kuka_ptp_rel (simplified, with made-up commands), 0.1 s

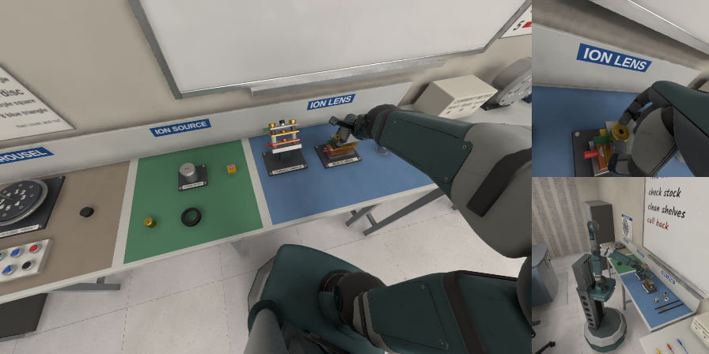R joints -15 -5 126 18 23, 503 144 92, 5 26 -97, 100 -6 4, 10, tips 11 30 107, 18 64 108, 6 45 63. Torso joints 460. Base. Head 23 58. Camera 4 198 547, 49 20 -85, 38 -92 0

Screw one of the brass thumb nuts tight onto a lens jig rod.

GRIP(0.0)
SET_thumb({thumb_x -7.0, thumb_y -12.0, thumb_z 6.0})
SET_index({index_x -2.0, index_y 11.0, index_z 6.0})
